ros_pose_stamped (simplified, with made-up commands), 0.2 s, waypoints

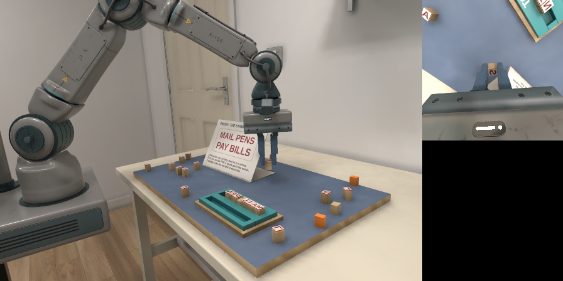R 538 -296 92, 1 1 -100, -84 55 -1, 16. Base. Camera 109 -812 299, 46 86 -22, 87 -48 -7
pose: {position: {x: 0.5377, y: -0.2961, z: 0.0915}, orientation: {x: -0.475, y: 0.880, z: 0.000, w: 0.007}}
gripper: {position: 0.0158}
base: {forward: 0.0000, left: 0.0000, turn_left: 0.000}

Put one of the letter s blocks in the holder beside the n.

pose: {position: {x: 0.5158, y: -0.2962, z: 0.0963}, orientation: {x: -0.282, y: 0.959, z: 0.003, w: 0.004}}
gripper: {position: 0.0000}
base: {forward: 0.0002, left: 0.0000, turn_left: 0.000}
